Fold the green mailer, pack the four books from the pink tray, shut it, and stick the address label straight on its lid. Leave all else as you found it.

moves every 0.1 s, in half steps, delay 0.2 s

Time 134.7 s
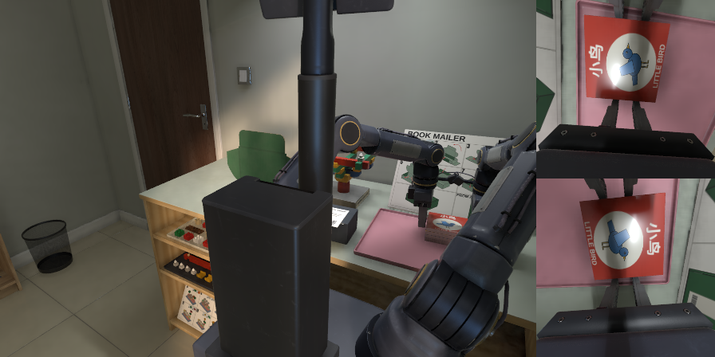C522 R642639461494600503548500588024e620551391 L612639477506600497452500412024e537557454

R493516503 L502516497
R488504504 L507504493
R483498507 L511498491
R480496508 L515498489
R479496510 L516496487
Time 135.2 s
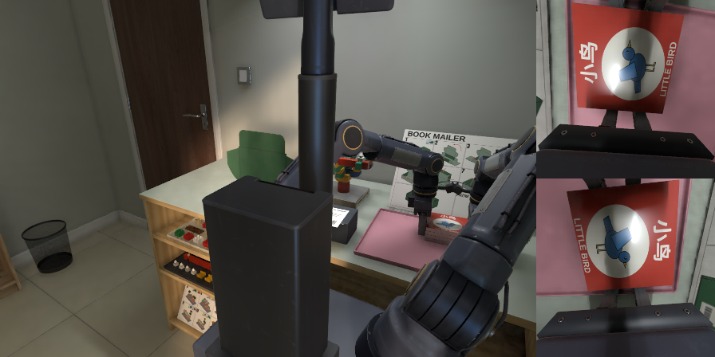C522 R641646462494600503548500588024e621553393 L613646477505600497452500412024e540560454

hold
hold
R478478511 L515476486
R473458508 L509456484
R452446498504500505500 L488444475497502493500
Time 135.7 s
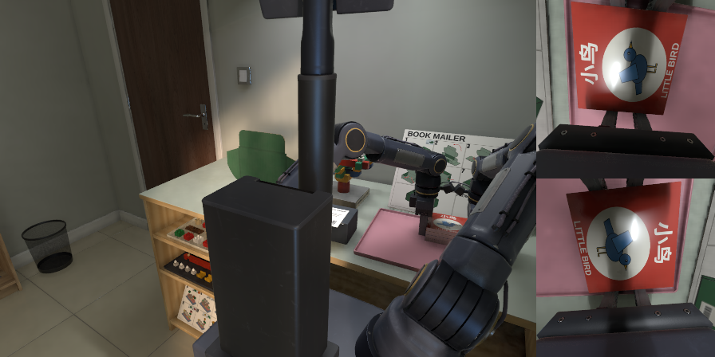C522 R641646462496600502548500588024e620553394 L613646477503600498452500412024e541561453

R428446489504502505500 L465444466497504493500
R412448483504502505500 L450446460497504493500e444432486
R406454481504502505500 L444452458496504492500e441436483
R406460481504504505500 L444456458496506495500
R410462482 L448458459
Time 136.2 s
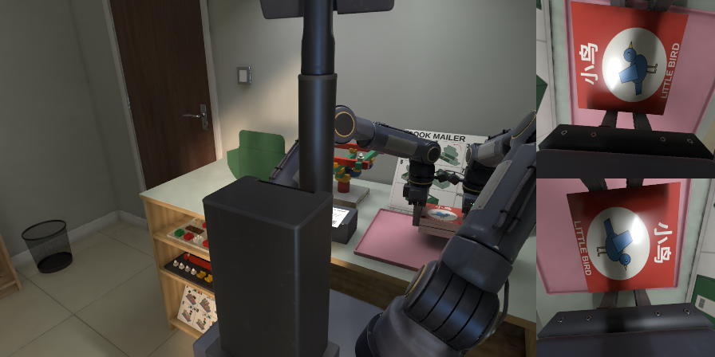C522 R630633457497600502550500587024e613541385 L602634473504600499451501413023e528545450

R426468487504502505500 L462466464496504495500
R443476494 L479474471
R460484501 L496484478
hold
hold
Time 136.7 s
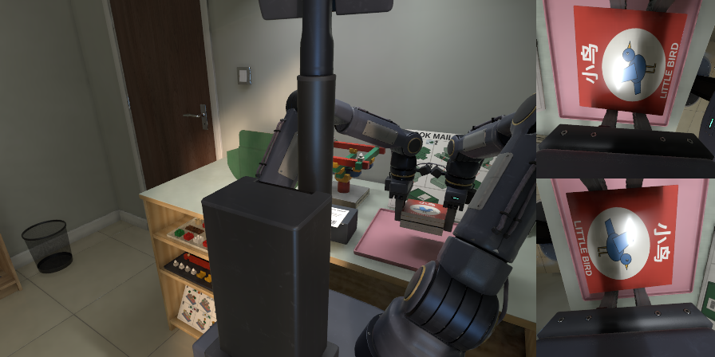C522 R616627451497600502552500585024e608535379 L588627468503600498448500414023e517537447

hold
L516492484
R483494507 L517492483 B500501500
R487494505 L521494480 B500503500
R489496505 L524494480 B500505500
R491496503 L525492478 B500507500
